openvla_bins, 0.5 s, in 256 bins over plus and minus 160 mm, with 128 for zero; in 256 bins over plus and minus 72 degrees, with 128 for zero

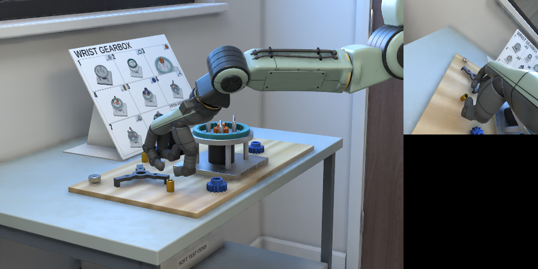R -64 79 1367, -3 96 28, -74 -21 64, 17, tips 23 31 129, 23 82 131, 8 52 89, -13 48 80. Camera 451, -2 -97 -24

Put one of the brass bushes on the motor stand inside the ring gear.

128 146 133 128 128 128 37 128 128 128 128 128 128 128 128 128 128 128 128
